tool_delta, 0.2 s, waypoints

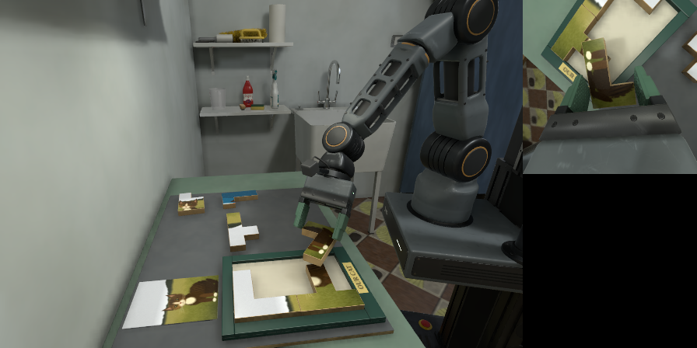R 112 327 486, -33 79 -52, -85 0 53, 70. Camera 417, 0 39 92, 100 1 0

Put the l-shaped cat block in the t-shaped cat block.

R506494505512500484491
